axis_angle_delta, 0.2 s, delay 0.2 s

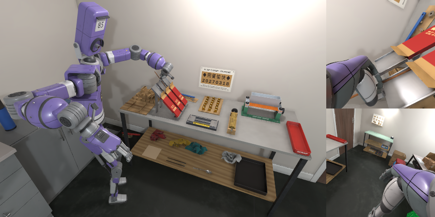R 176 -617 371, 17 19 -97, 76 -65 1, 88, tips 15 -5 124, 24 98 126, 6 98 125, -10 40 66. L 514 285 264, -51 36 -78, -56 -83 -2, 0, tips 17 -38 106, 19 -53 109, 6 -44 66, -10 -42 59. Base. Camera 254 -1124 881, 17 83 -54, 98 -20 -1

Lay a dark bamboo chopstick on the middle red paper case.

right gripper: 8.8; thumb: 0.0 0.0 0.0; index: 0.0 0.1 0.0; middle: 0.0 0.0 0.0; ring: 0.0 0.0 0.0
left gripper: 0.5; thumb: 0.0 0.6 0.0; index: -0.1 -0.8 0.0; middle: 0.0 0.1 0.3; ring: 0.0 0.1 0.4
base: 0.0 0.0 0.0
